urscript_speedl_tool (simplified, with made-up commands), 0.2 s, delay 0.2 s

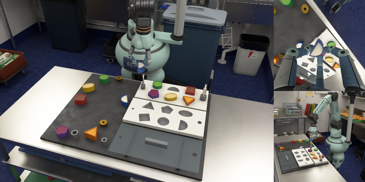R 24 556 914, -1 100 0, 100 1 0, 26, tips 0 -25 147, 15 11 145, -16 12 145. Base. Camera 711, 0 61 79, 100 0 0

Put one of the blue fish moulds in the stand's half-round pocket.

speedl(in_tool([-0.083, 0.164, 0.041, 0.02, -0.02, -1.55]), a=5)
rq_move(235)
set_thumb([0.000, 0.000, 0.000])
set_index([0.007, 0.001, 0.005])
set_middle([-0.005, -0.001, 0.002])
set_base([0.000, 0.000, 0.00])
